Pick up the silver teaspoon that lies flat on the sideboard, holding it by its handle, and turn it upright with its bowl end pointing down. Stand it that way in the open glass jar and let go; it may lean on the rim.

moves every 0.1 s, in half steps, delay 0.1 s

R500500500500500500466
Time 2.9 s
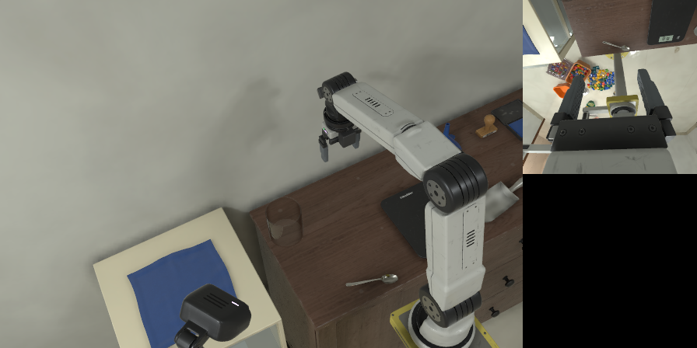C551 R519759469500600500590500543068

R502512496499496498500
R505528490497488495500
R509560477494476490500
R514592465493464485500
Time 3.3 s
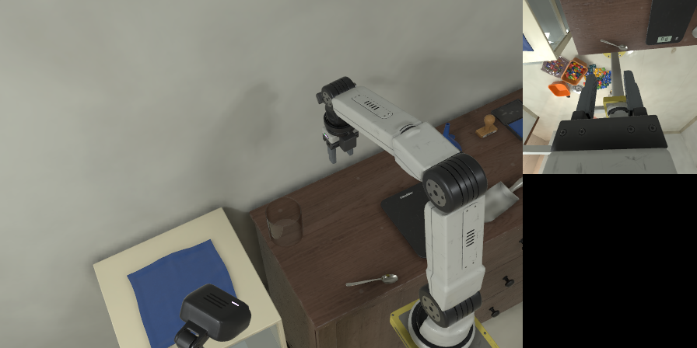C551 R520765466504600498586498551034

R517614456491456482500
R520624454489452479500
R520626454486450478500
R520626454487448480500
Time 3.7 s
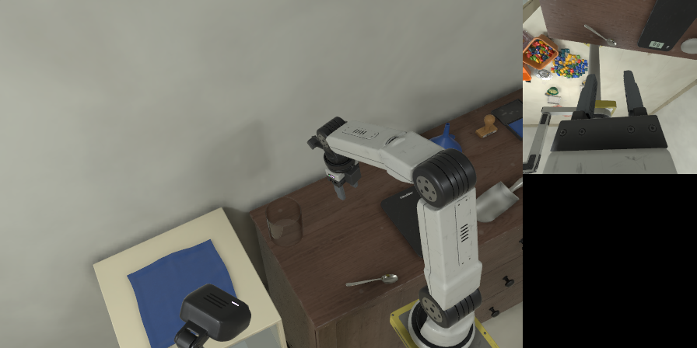C551 R524791457520598493563493577034

R520626454489448479500
R520626454489450479500
R519626455489450479500
R519624455487450480500
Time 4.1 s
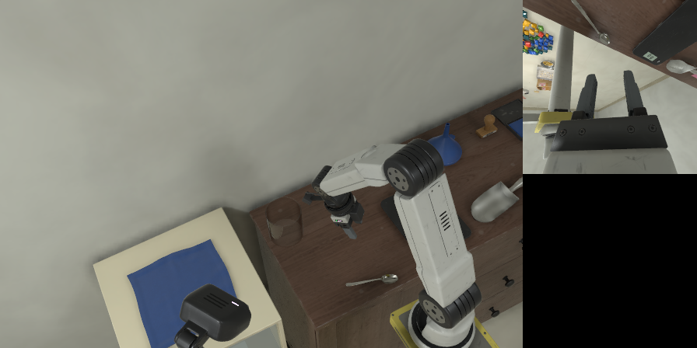C551 R528818447537593495529493595034

R518616458488454481500
R515602464490458485500
R511578472492468488500
R507550481497480492500
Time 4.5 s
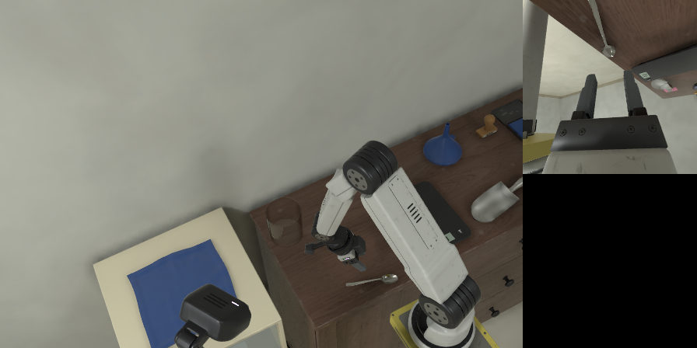C551 R531840439548588501499499600034

R504526491500490496500
R501510497499496498500
hold
hold
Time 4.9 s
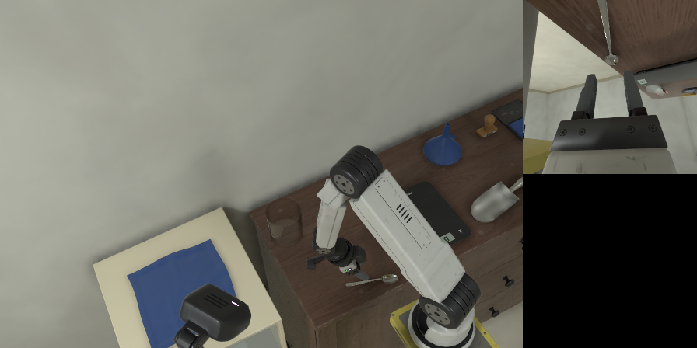C551 R531843438550587503494500600034

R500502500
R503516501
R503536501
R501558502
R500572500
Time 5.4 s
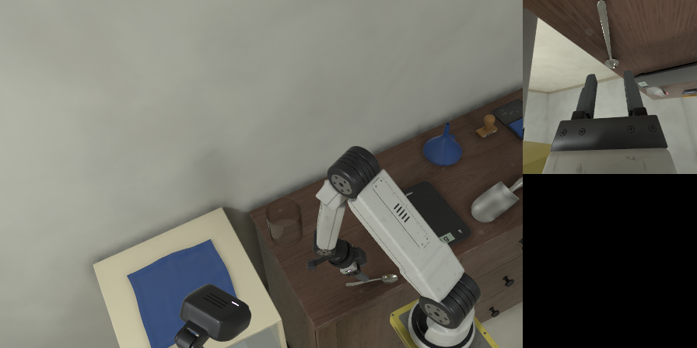C551 R532848438550587503494500600034

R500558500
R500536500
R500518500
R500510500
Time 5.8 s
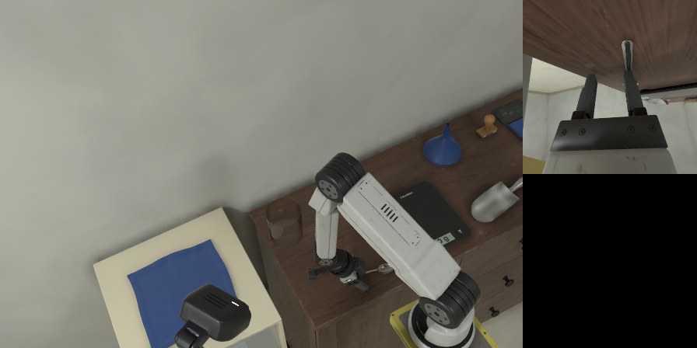C551 R532859438550587503494500600034

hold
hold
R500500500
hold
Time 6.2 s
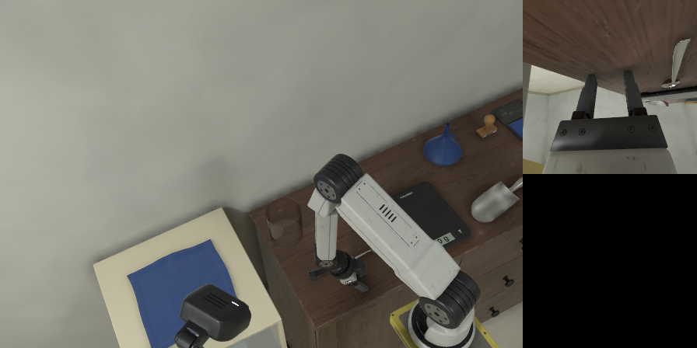C551 R532860438550587503494500600034

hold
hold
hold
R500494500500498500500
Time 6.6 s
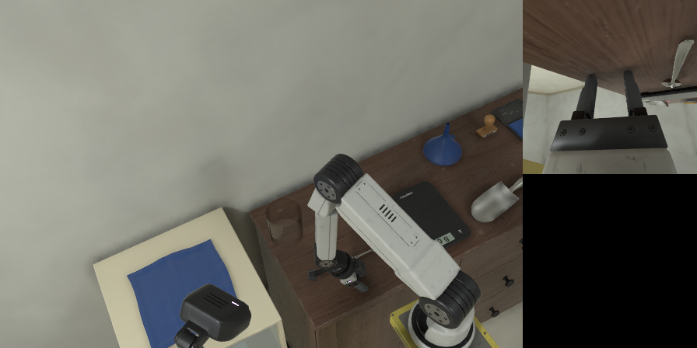C551 R532860438550587503494500600034

R500486507500492500500
R496470531500478500500
R490460559500464500500
R485482581500458500500
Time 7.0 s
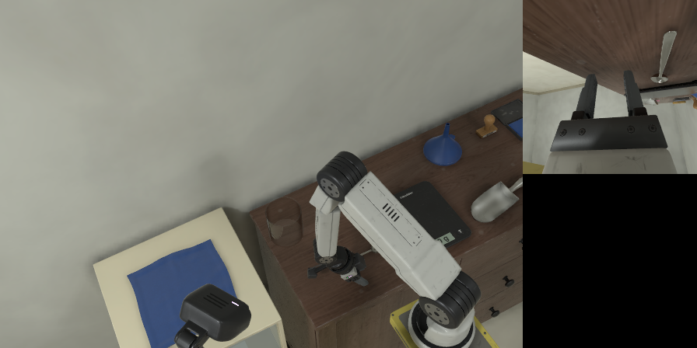C551 R531854444549587510479500598034

R485514588500462500500
R489528561500476500500
R497528528
R500520507
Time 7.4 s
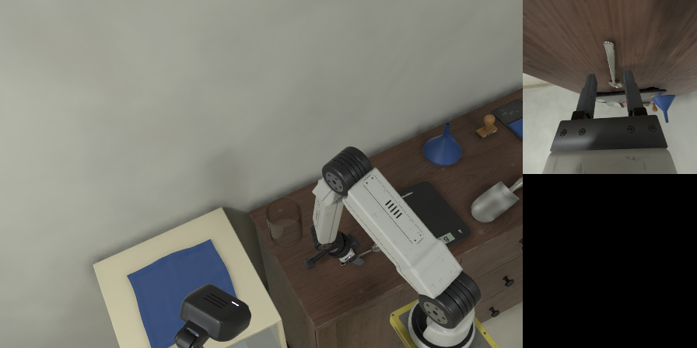C551 R529858457546587519461500592034

R499512503
R498506501
hold
hold
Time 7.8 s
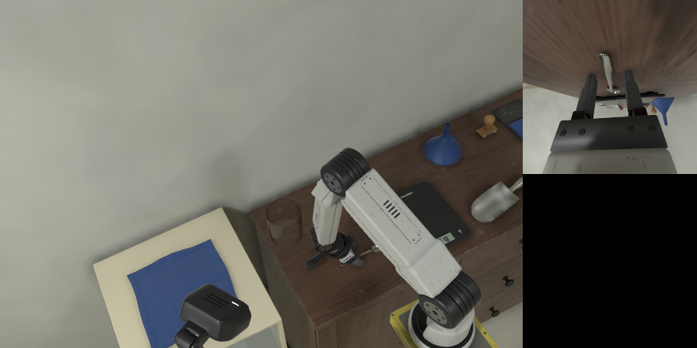C551 R529860458546587519462500592034

R500500500500500500466
hold
hold
hold
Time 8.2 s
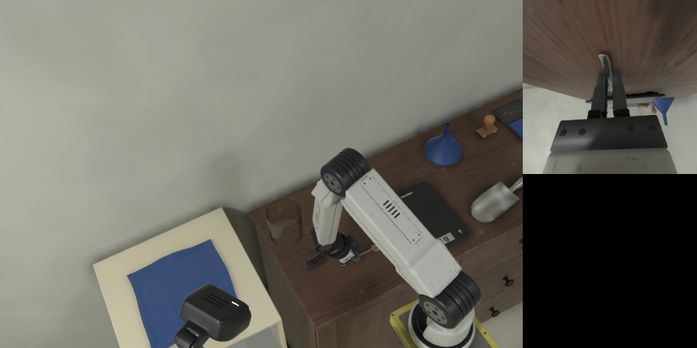C551 R529860458546587519462500592006

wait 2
R500486500503500501500
R498466501505500504500
R494436502508504516500
R489412505513510527500
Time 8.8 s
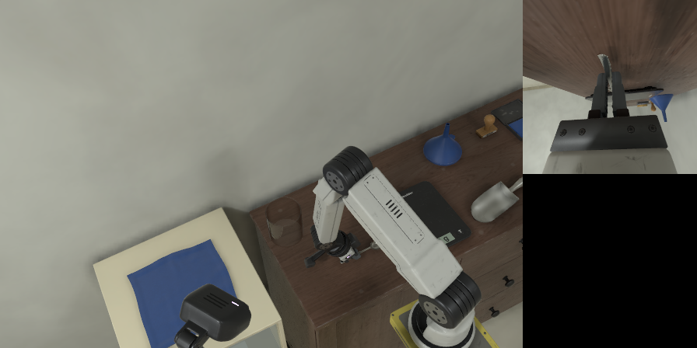C551 R528853458542588522463495593006

R482400509517516541500
R474400512517520553500
R465402515516524563500
R456406521516524566500
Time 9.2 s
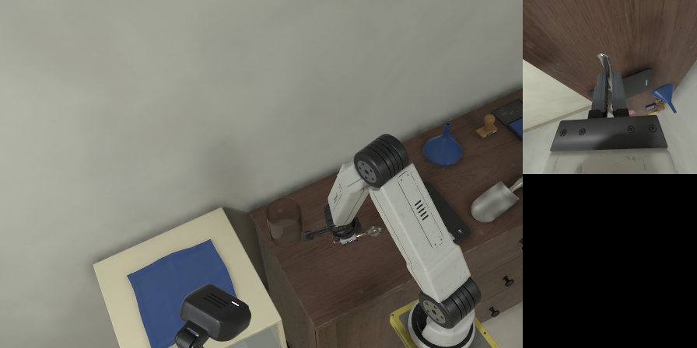C551 R523832460511595530482472594006

R447416524513520565500
R443426526509518563500
R446440527505514553500
R457458522500508540500
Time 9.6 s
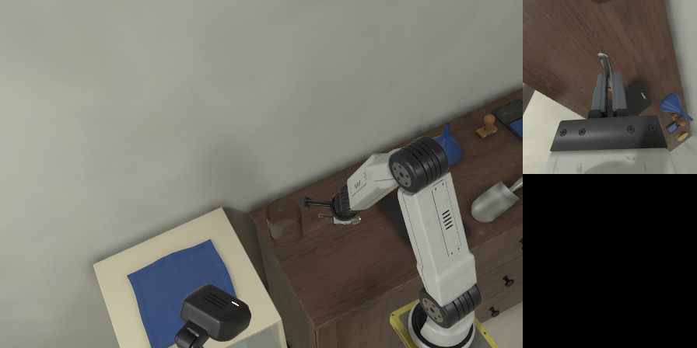C551 R512816466474589538510463592006

R462472519496504531500
R465478515496504527500
R465478515497504525500
R453476523494502532500
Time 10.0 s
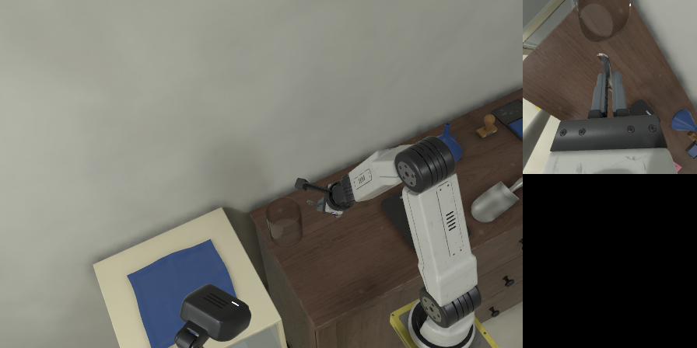C551 R504810470457582538521468593006

R425472536486500549500
R405472544480498558500
R405480544477496553500
R419490537479494542500
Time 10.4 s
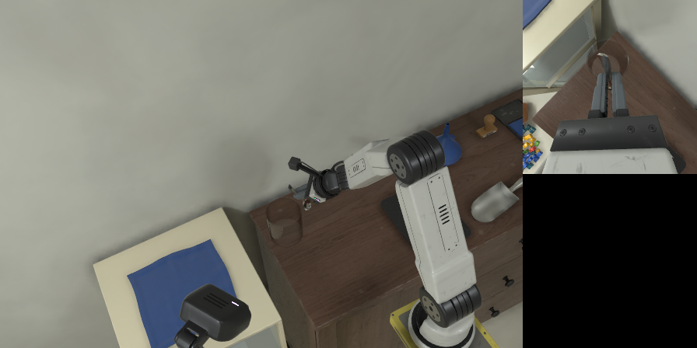C551 R486805478430565528528489596006

R445496525485494529500
R469500515492496517500
R485500507
hold
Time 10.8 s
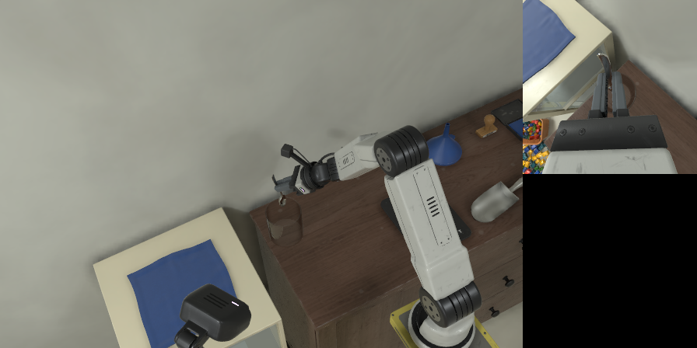C551 R478805482420556521526500597006

hold
hold
R498520501501500497500
R494544502498500494500
R488576503497500488500
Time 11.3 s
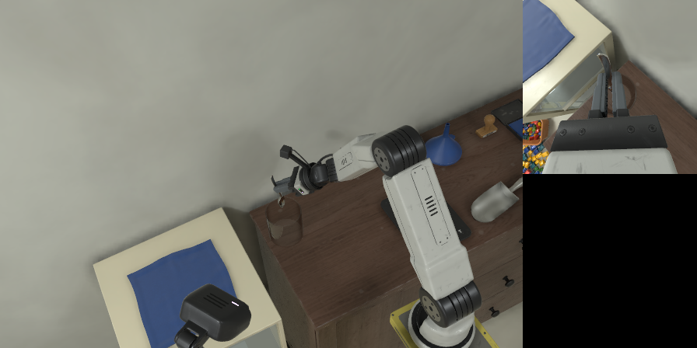C551 R478809482421558521525500597006

R484602505495500482500
R485616502496500479500
R489610502496502479500
R494578502496502486500
